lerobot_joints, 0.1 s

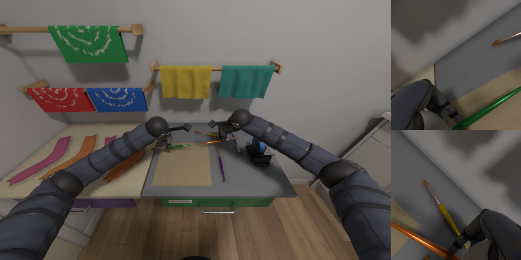R joints 68 35 -66 94 -134 75 -135, 630 -136 855, 0 0 -100, 99 15 0, 2, tips 16 33 125, 16 55 126, 6 45 63, -10 44 56, -22 42 51. L joints 59 31 -58 105 32 -95 64, 583 127 855, 0 0 -100, -99 -15 0, 1, tips 15 -34 124, 16 -56 126, 6 -46 63, -10 -43 56, -22 -42 51. Torso joints 593. Base. Head 0 39. Camera 136 0 1316, 78 0 -63, 0 -100 0
{"right_j1.pos": 67.5, "right_j2.pos": 35.1, "right_j3.pos": -65.7, "right_j4.pos": 94.4, "right_j5.pos": -133.9, "right_j6.pos": 75.2, "right_j7.pos": -134.6, "right_grip.pos": 2, "right_thumb_x.pos": 15.8, "right_thumb_y.pos": 32.8, "right_thumb_z.pos": 124.8, "right_index_x.pos": 16.1, "right_index_y.pos": 54.8, "right_index_z.pos": 125.8, "right_middle_x.pos": 6.3, "right_middle_y.pos": 44.6, "right_middle_z.pos": 62.9, "right_ring_x.pos": -10.0, "right_ring_y.pos": 43.5, "right_ring_z.pos": 55.6, "right_little_x.pos": -22.1, "right_little_y.pos": 41.6, "right_little_z.pos": 50.6, "left_j1.pos": 59.5, "left_j2.pos": 30.8, "left_j3.pos": -58.4, "left_j4.pos": 105.0, "left_j5.pos": 32.5, "left_j6.pos": -95.2, "left_j7.pos": 63.8, "left_grip.pos": 1, "left_thumb_x.pos": 15.2, "left_thumb_y.pos": -34.5, "left_thumb_z.pos": 124.1, "left_index_x.pos": 16.3, "left_index_y.pos": -55.6, "left_index_z.pos": 125.6, "left_middle_x.pos": 6.5, "left_middle_y.pos": -45.6, "left_middle_z.pos": 62.7, "left_ring_x.pos": -9.9, "left_ring_y.pos": -42.8, "left_ring_z.pos": 56.0, "left_little_x.pos": -21.9, "left_little_y.pos": -42.1, "left_little_z.pos": 50.5, "t1.pos": 592.9, "forward.pos": 0.0, "left.pos": 0.0, "turn_left.pos": 0.0, "pan.pos": 0.0, "tilt.pos": 39.0}

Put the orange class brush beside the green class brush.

{"right_j1.pos": 67.5, "right_j2.pos": 35.1, "right_j3.pos": -65.7, "right_j4.pos": 94.4, "right_j5.pos": -133.9, "right_j6.pos": 75.2, "right_j7.pos": -134.6, "right_grip.pos": 0, "right_thumb_x.pos": 17.2, "right_thumb_y.pos": 45.6, "right_thumb_z.pos": 121.2, "right_index_x.pos": 18.2, "right_index_y.pos": 42.4, "right_index_z.pos": 121.0, "right_middle_x.pos": 6.3, "right_middle_y.pos": 44.6, "right_middle_z.pos": 62.7, "right_ring_x.pos": -10.2, "right_ring_y.pos": 43.7, "right_ring_z.pos": 55.5, "right_little_x.pos": -21.7, "right_little_y.pos": 41.6, "right_little_z.pos": 50.5, "left_j1.pos": 58.7, "left_j2.pos": 30.6, "left_j3.pos": -58.9, "left_j4.pos": 107.3, "left_j5.pos": 32.1, "left_j6.pos": -96.0, "left_j7.pos": 64.6, "left_grip.pos": 0, "left_thumb_x.pos": 16.2, "left_thumb_y.pos": -46.3, "left_thumb_z.pos": 120.2, "left_index_x.pos": 17.6, "left_index_y.pos": -43.3, "left_index_z.pos": 121.5, "left_middle_x.pos": 6.5, "left_middle_y.pos": -44.8, "left_middle_z.pos": 63.3, "left_ring_x.pos": -10.2, "left_ring_y.pos": -42.2, "left_ring_z.pos": 55.9, "left_little_x.pos": -21.6, "left_little_y.pos": -42.1, "left_little_z.pos": 50.4, "t1.pos": 592.9, "forward.pos": -0.1, "left.pos": 0.0, "turn_left.pos": 0.0, "pan.pos": -0.1, "tilt.pos": 39.0}
